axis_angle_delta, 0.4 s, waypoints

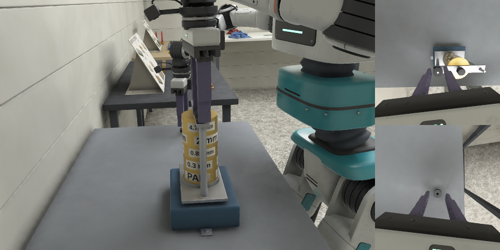R 362 -377 50, 0 0 -100, -44 -90 0, 52. L 440 188 260, -1 0 -100, -5 -100 0, 40. Base. Camera 612 837 473, -20 -92 -34, -97 23 -4

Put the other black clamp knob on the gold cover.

right position: 0.0 0.0 0.0
left position: 0.0 0.0 0.1; rotation: 0.00 0.00 1.00 49.1
base: 0.0 0.0 0.0
